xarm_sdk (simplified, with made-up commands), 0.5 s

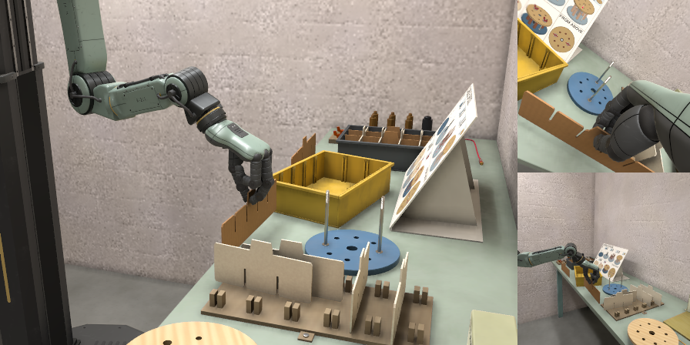R 512 -272 114, 7 -3 -100, 92 -38 7, 0, tips 19 45 148, 31 63 149, 8 64 149, -13 49 77. Base. Camera 568 -1422 541, -4 95 -31, 100 4 0
arm.set_servo_cartesian([511.7, -271.6, 114.4, 175.9, 0.0, 67.8])
arm.set_gripper_position(0)
arm.move_thumb(19.4, 45.1, 147.9)
arm.move_index(30.7, 63.2, 149.5)
arm.move_middle(8.0, 64.2, 149.1)
arm.move_ring(-13.5, 48.6, 76.9)
base.move(0.0, 0.0, 0.0)

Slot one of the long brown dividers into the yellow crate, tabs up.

arm.set_servo_cartesian([548.2, -227.7, 199.3, 176.0, 0.0, 67.9])
arm.move_thumb(20.2, 51.8, 145.7)
arm.move_index(30.0, 60.0, 148.3)
arm.move_middle(7.9, 60.4, 148.3)
arm.move_ring(-13.4, 49.6, 71.0)
